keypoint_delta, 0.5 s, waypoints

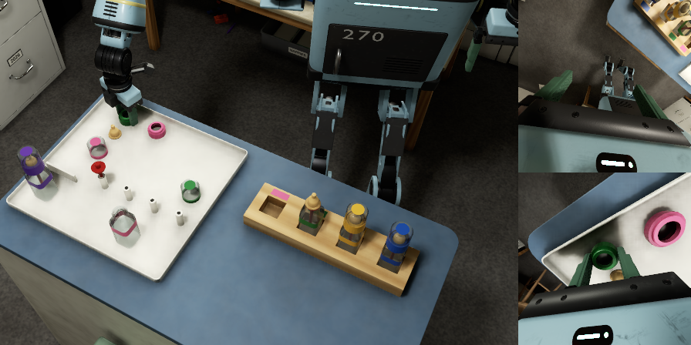R -352 1218 1083, -1 100 1, 73 2 -69, 45. L 478 822 862, 0 100 0, -99 0 12, 110. Base. Camera 2019, 0 81 59, 100 0 0

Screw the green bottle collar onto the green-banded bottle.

R532430475501500487501500512 L500500500 B500500500
